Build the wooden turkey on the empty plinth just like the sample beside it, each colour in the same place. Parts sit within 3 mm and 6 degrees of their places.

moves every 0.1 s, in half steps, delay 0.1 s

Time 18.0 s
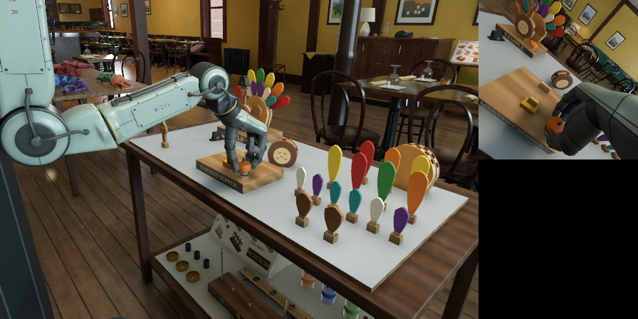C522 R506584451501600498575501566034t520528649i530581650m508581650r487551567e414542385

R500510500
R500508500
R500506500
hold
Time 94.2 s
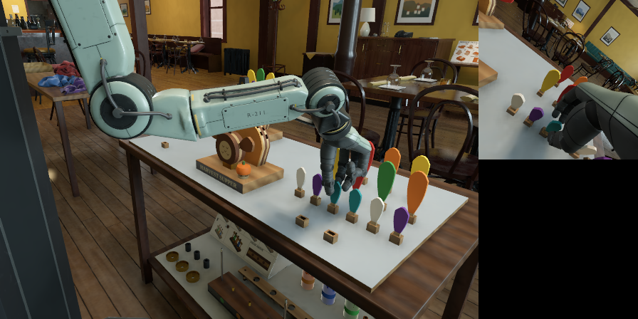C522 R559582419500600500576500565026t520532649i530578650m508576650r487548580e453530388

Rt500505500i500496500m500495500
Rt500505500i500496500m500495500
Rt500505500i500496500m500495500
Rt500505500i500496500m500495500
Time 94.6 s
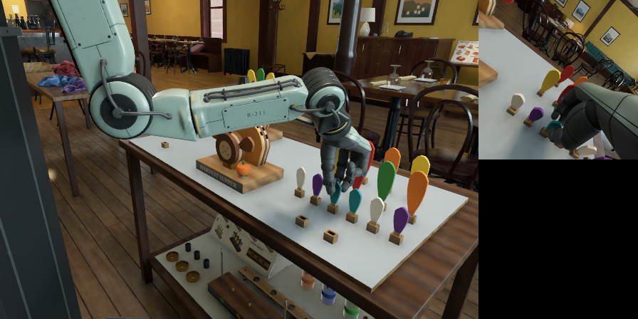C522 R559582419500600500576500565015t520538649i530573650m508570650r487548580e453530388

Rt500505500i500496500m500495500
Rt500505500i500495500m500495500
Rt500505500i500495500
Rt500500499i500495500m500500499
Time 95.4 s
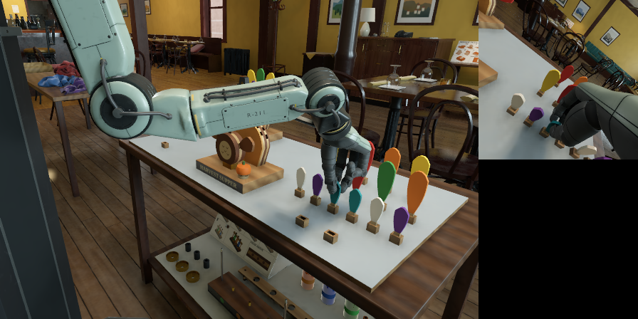C522 R559582419500600500576500565002t520544649i531566650m508564650r487549579e453530388

R500450500r500500497
R498428502t501519493r500500497
R494416507498500500500r500500497
R486412515496500499500r500501497
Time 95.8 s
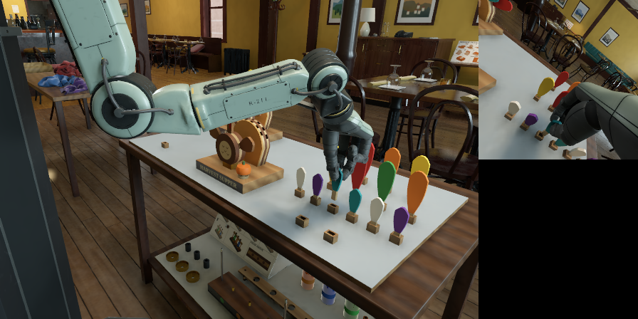C522 R559572419501600500576499565001t520545648i530566650m508564650r487549574e454530388

R467424536491500494500r500501497
R449438554486500491500
R436456566484500488500r500501497
R433466571485498486500
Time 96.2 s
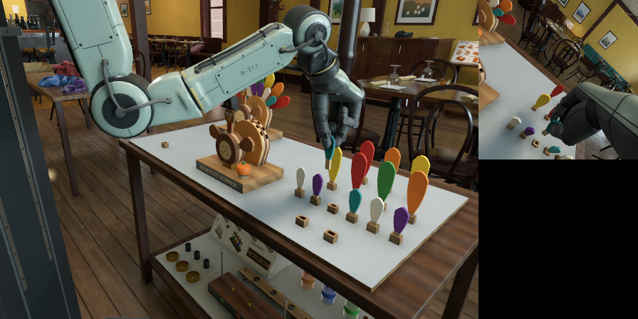C522 R552555426506600493577500564001t520545648i530566650m508564650r487550571e451531390

R433474569485498486500
R438478566484500488500r500502498
R441478565484500488500
R441478563486500489500
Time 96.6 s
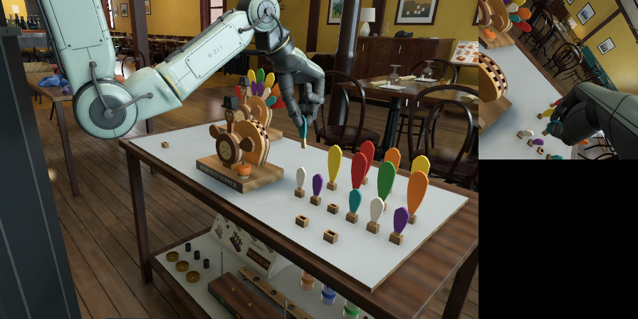C522 R538548441516597481576500564001t520545648i530566650m508564650r486551568e442532392

R441480563486500489500
R443480561486500489500
R443478561486500489500
R441478565486500489500
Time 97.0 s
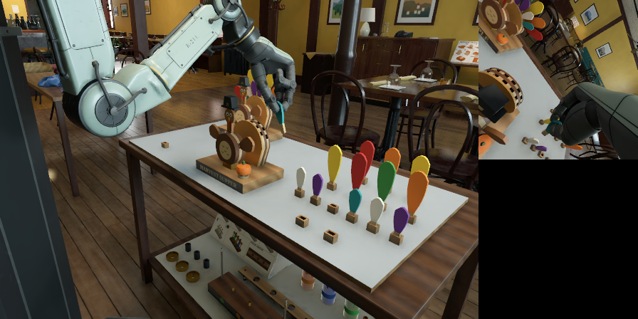C522 R525543454526592470577500564001t520545648i530566650m508564650r486552567e439532394

R438478566484500488500
R438480566484500488500
R435484572483500486500
R430492575481500485500
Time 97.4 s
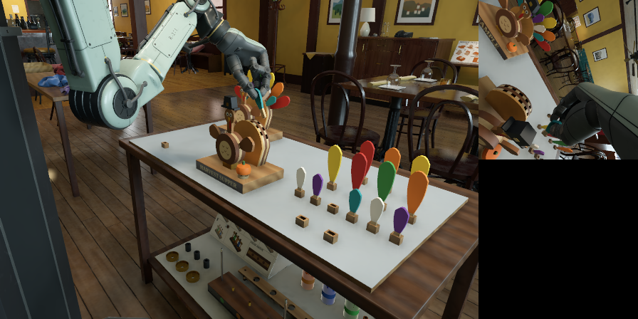C522 R512538468535584459577499564001t520545648i530566650m508564650r486552567e439531402

R428512574483498486500
R433534573485498486500
R436550568484500488500
R441556565484500488500
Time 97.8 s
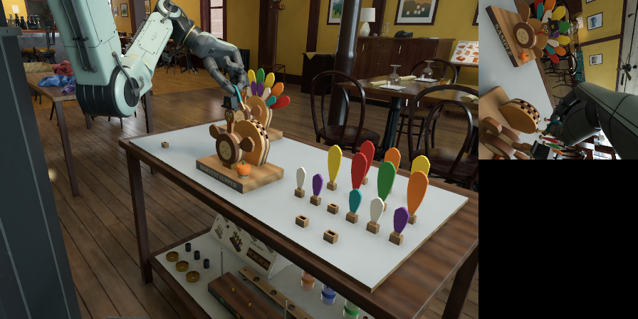C522 R496540484545573448576499564001t520545648i530566650m508564650r486552567e436529414

R453554563486500489500
R470548563490500492500
R497538551493500494500
R524526532
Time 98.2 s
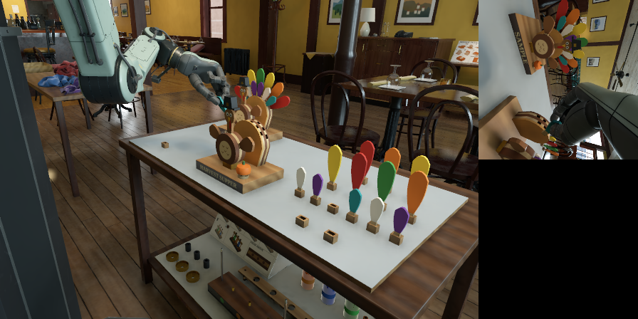C522 R486551499551562440577499564001t520545648i530566650m508564650r486552567e433524426

R530518513
R521512498
hold
R500500498
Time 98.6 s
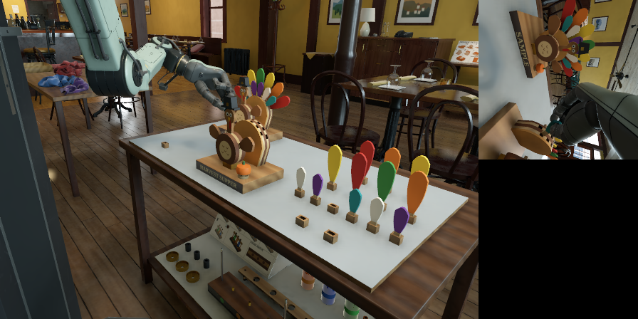C522 R491556503551561439577499564001t520545648i530566650m508564650r486552567e434522430

hold
hold
hold
hold
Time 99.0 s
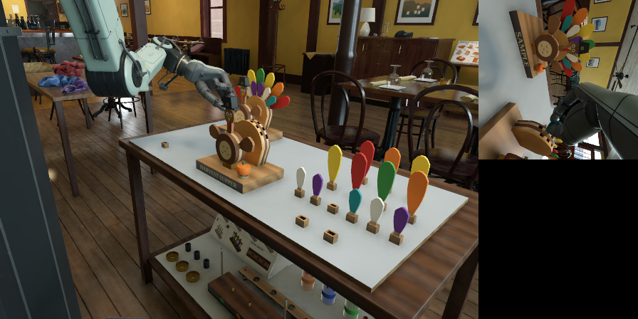C522 R491556503551561440577499564001t520545648i530566650m508564650r486552567e434523430

R500502498498498502500
R501504496495494505500
R503504495494494507500
R504504493495496505500
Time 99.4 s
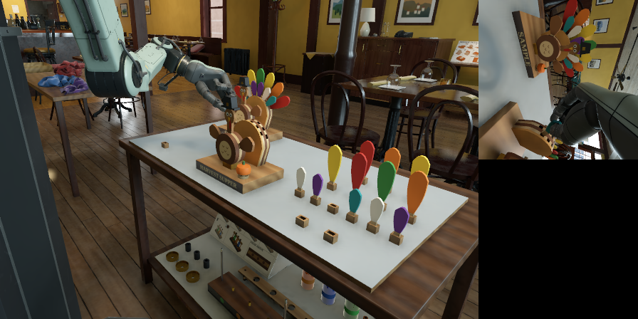C522 R491556502551561440575502566001t520545648i530566650m508564650r486552567e435523429

R504504493
R504506493i498491496
R506506493
R506506493
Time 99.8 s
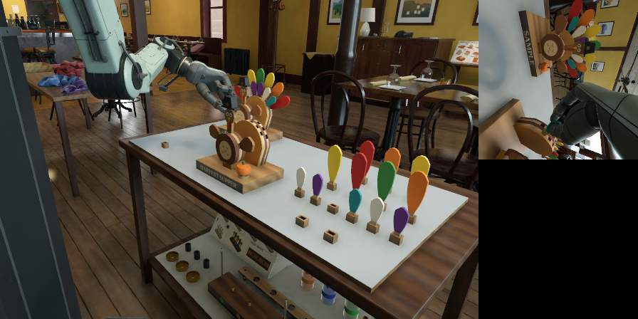C522 R492557501551561439574505567001t520545648i530566650m508564650r486552567e435524428

R505506495
R505506495
R506506493
R504506493
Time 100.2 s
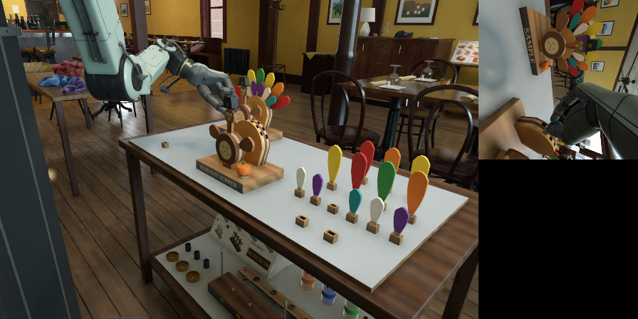C522 R493559499551560439574505567001t520545648i530566649m508564650r486552567e435524427

R503506495
R505504495
R506504493
R504506493
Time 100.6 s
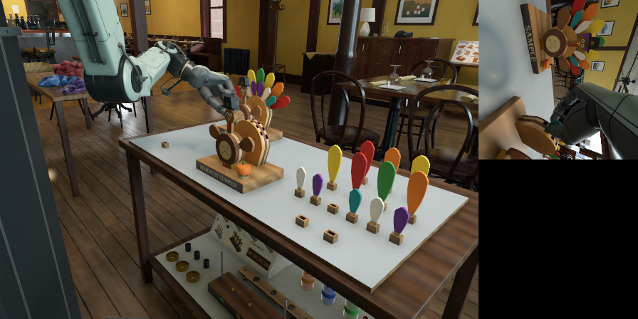C522 R494560498551560439574505567001t520545648i530566649m508564650r486552567e436525425

R503504495
hold
hold
Rt500515495i499492497m499492496
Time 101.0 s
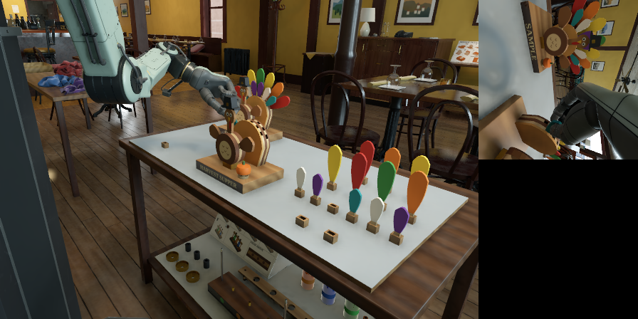C522 R495561497551561439574505567000t520545648i530566649m508564650r486552567e436525424

R500500500t500506498i500497499m500497498
Rt500499500i500501500m501500500
Rm500501500
hold
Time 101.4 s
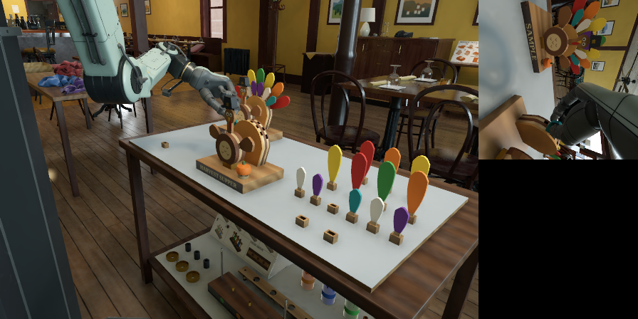C522 R495561497551560439574505567004t520543649i530567650m508565650r486552567e436525425

Rt500500499i500501500m499501500
Rt500498500i500502500m500502500
Rt500494500i500507500m500508500r500499502
R494494507t500491500i500510500m500512499r500498506
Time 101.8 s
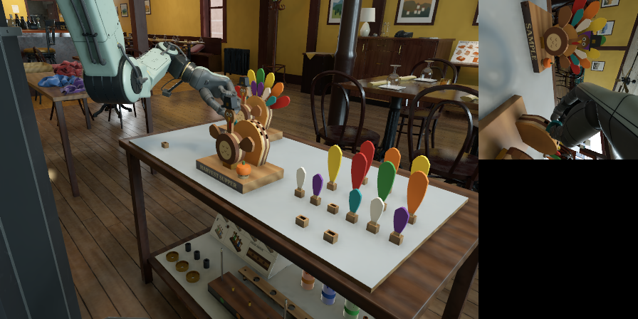C522 R495561497551560439574505567007t520542648i530569650m508567650r486552567e436525425

R489486514t500493500i500507500
R477472528t500497500r500499506
R467460540r500499506
R464450543502500502500r500499506
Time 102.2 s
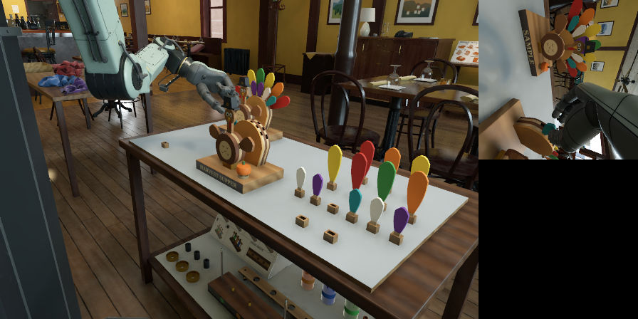C522 R491556502551561439574505567024t520535648i530577650m508578649r487550574e435524428

R469448536503500503500r500499504
R497456503508500508500
R528470465515502514500
R551480436519502515500
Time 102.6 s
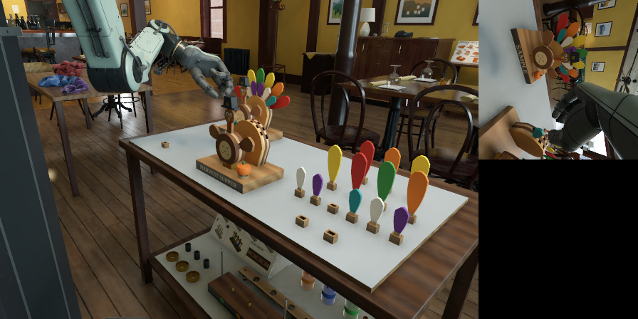C522 R488546506548566442574505567024t520535648i530577650m508578649r487549579e434521433

R562486422521502515500
R568488417521502517500
R568488417521502517500
R568494417523502517500
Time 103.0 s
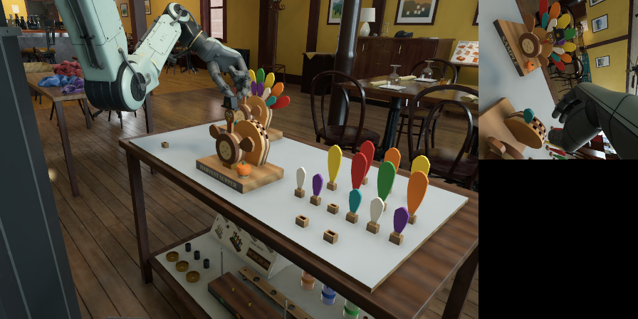C522 R501544489538580454574503567024t520535648i530577650m508578649r487549579e439527418

R568500417523502517500
R563514420519502516500
R560528425519502515500
R559538429519502515500
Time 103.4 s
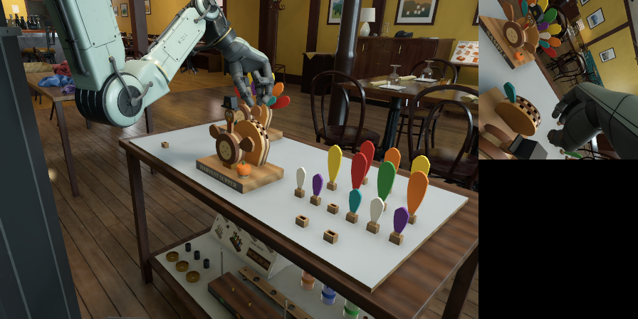C522 R515546472525591469574502567024t520535648i530577650m508578649r487549579e441531403

R556546431517502514500
R554550430518502512500
R552550432518502512500
R552548434518502512500
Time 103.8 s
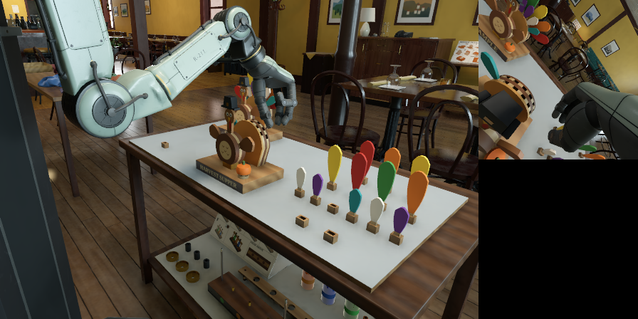C522 R527556456514597482575501566024t520535648i530577650m508578649r487549579e439532393

R554550434517502514500
R554552434515502514500
R547554443514502509500
R537556455513502507500
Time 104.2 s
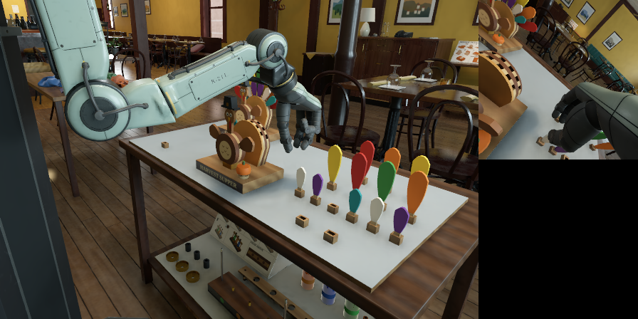C522 R539568442503600495576501565024t520535648i530577650m508578649r487549579e440532390

R520556474
R506552491502500502500
R498540498
R500524500
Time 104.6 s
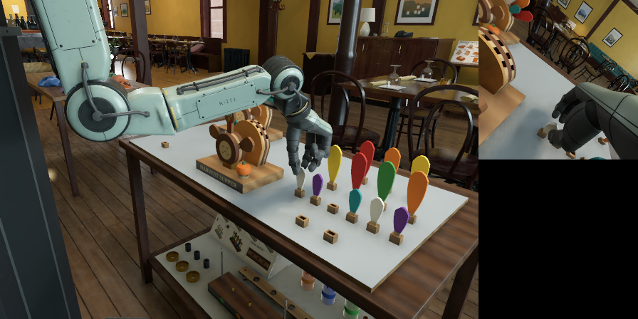C522 R542580438499600500576501565024t520535648i530577650m508578649r487549579e441532389

R500510500
hold
hold
hold
Rt500501500
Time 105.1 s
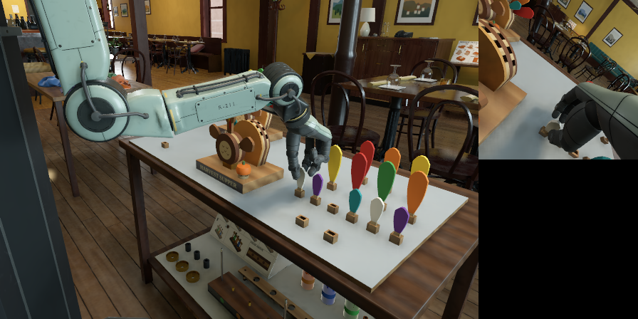C522 R542582438500600500576500565024t520535648i530577650m508578649r487549579e441532389

Rt500504500i501497500m501496500
hold
Rt500504500i500496500m500496500
Rt500504500i500496500m500496500
Ri500496500m500496500
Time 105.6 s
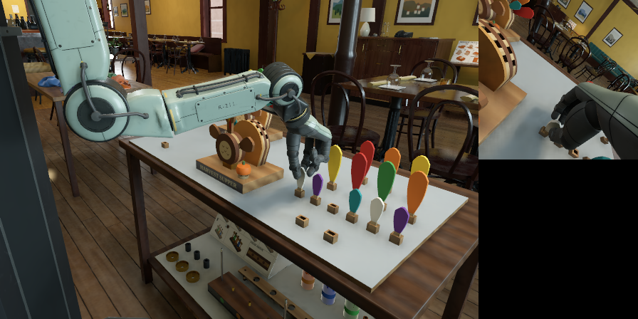C522 R542582438500600500576500565016t520539648i531574650m508574649r487549579e441532389

Rt499504500i500496500m500496500
Rt499504500i500496500m500496500
Rt500504500i500496500m500496500
Rt500504500i500496500m500496500
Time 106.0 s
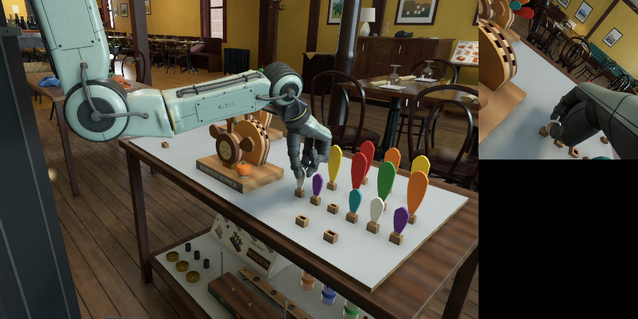C522 R542582438500600500576500565006t519544649i531569650m508569649r487549579e441532389

Rt500499500i500495500m500495500
Rt500504498i499499499m500499499
Rt501512496i499497498m499497498r500500497
R500502500t502520493i498495497m499495496
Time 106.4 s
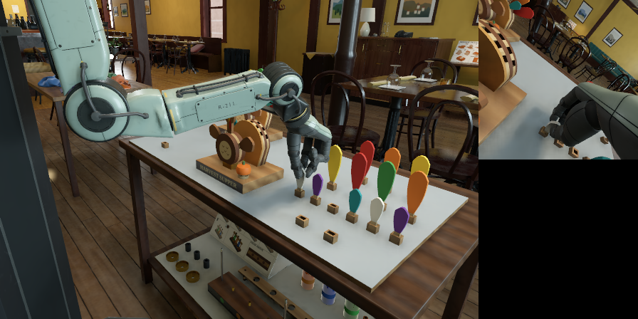C522 R542582438500600500576500565003t519544648i531566650m508566650r487549579e441532389

R500500500i498492497m499493496r500500496
R500490500m500492496r500500497
R500478502r500500497
R498464510498500498500r500500497
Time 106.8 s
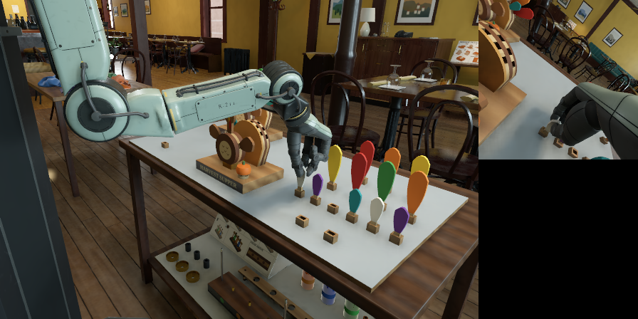C522 R542581438500600500576500565001t519547648i530567649m508567649r487549575e441532389

R497450524497500497500r500501497
R492444547493500494500
R489442567490500492500r500501497
R485442579490500492500
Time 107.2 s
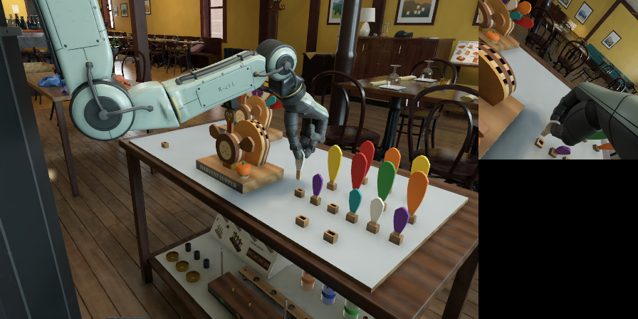C522 R541570445504600496576500565001t519547648i530566649m509567649r487550571e442532390

R478444579490500492500r500501497
R467444577488500489500
R455440572488500489500
R448438566488500489500
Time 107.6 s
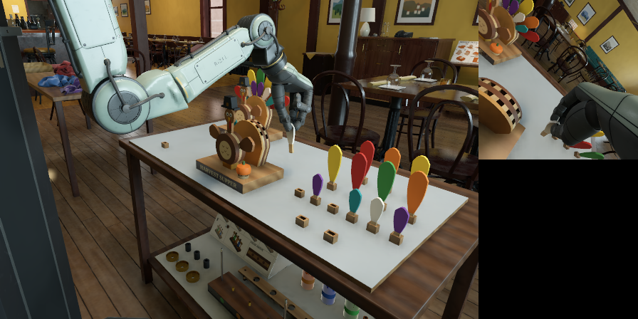C522 R535557462512598486576500565001t519547648i530566649m509567649r487551568e446531396

R444438566488500489500
R443444565486500489500
R443450563486500489500
R439460564486500489500
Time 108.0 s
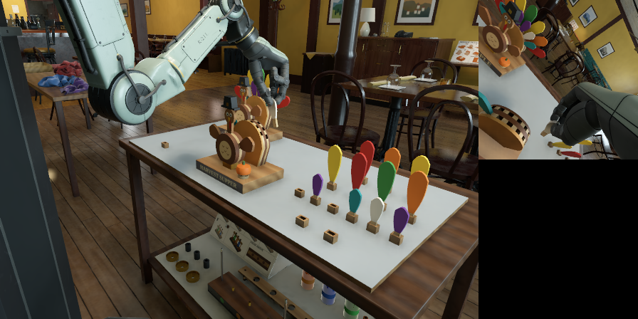C522 R523543476521595476576499564001t519547648i530566649m509567649r487551568e446530405

R431472562486500489500
R420490556486500489500
R416506545486500489500
R422518536488500491500
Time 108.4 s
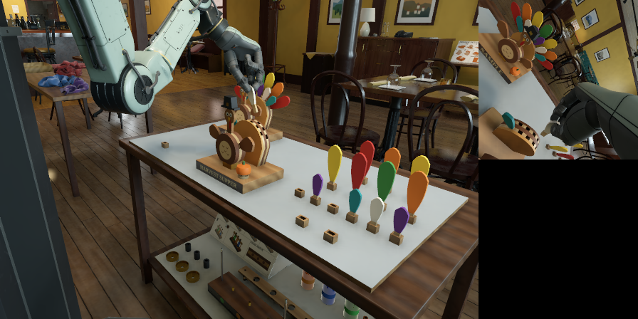C522 R507538489530589467577499564001t519547648i530566649m509567649r487551568e444528415

R434524530490500492500
R465528521493500494500
R493530513
R505524503
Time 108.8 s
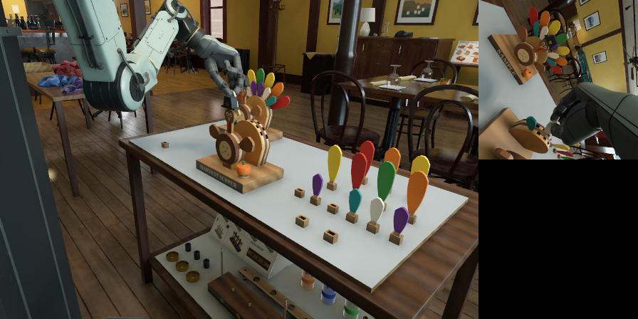C522 R496544495535585460577498564001t519547648i530566649m509567649r487551568e438527418

R509516498500500500500
R505506497
hold
hold
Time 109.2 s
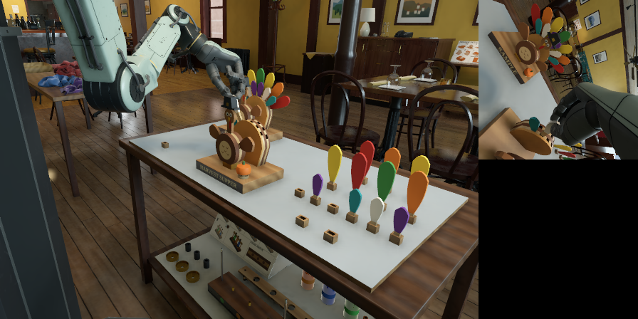C522 R497547495535585460577498564001t519547648i530566649m509567649r487551568e439528417

hold
R500502498
R501502494504496499500
R502502492
R503504495
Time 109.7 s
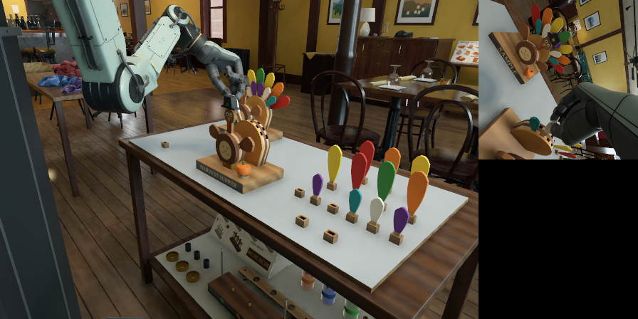C522 R497547494536585462576497565001t519547648i530566649m509567649r487551568e438528415

R505508495
R505510495
R503510497
R503508497
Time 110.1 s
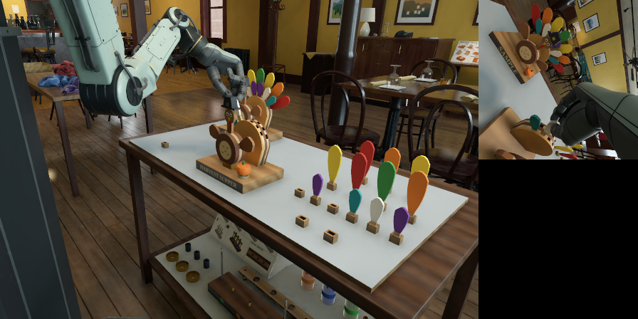C522 R498548493536585463576497565001t519547648i530566649m509567649r487551568e438529413

R503508495
R503508495
R503508497
R503508497
